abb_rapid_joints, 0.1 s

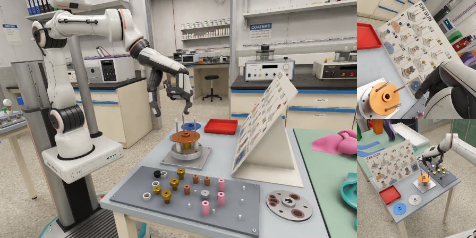R joints -6 -1 98 4 56 -65, 620 123 189, 13 -14 -98, 72 69 0, 47, tips 22 18 177, 22 109 178, 8 62 105, -14 57 95, -30 55 85. Torso joints 378. Base. Camera 1050 -327 373, -64 70 -33, 75 65 -7
MoveAbsJ [-6.5,-0.8,98.4,4.3,55.9,-64.5], vmax, fine, tool0;
g_MoveTo 46.8;
Set_thumb [21.5,17.6,176.8];
Set_index [21.6,109.3,178.1];
Set_middle [8.4,62.0,105.2];
Set_ring [-14.1,56.5,94.6];
Set_little [-30.2,55.4,84.6];
Set_torso [378.4];
Set_base [0.0,0.0,0.0];

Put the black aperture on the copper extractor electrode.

MoveAbsJ [-8.7,-3.2,104.0,-4.3,46.7,-47.7], vmax, fine, tool0;
g_MoveTo 32.7;
Set_thumb [21.5,27.7,176.8];
Set_index [21.6,97.8,178.1];
Set_middle [8.4,62.0,105.1];
Set_ring [-14.2,56.6,94.7];
Set_little [-29.9,55.5,84.6];
Set_base [0.1,-0.1,0.0];
